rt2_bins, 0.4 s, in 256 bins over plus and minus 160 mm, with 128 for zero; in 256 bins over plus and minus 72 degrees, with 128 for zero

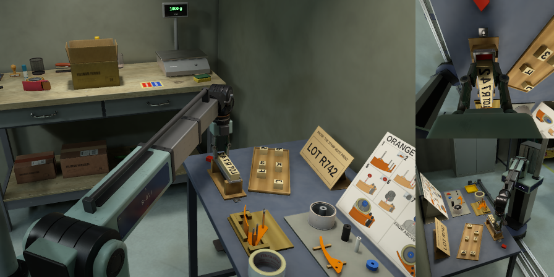R 744 315 97, 1 -2 -100, 90 -43 2, 32. Base. Camera -144 -576 773, 61 66 -44, 74 -68 0

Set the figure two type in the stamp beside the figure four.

0 128 128 127 128 128 128 139 128 128 128
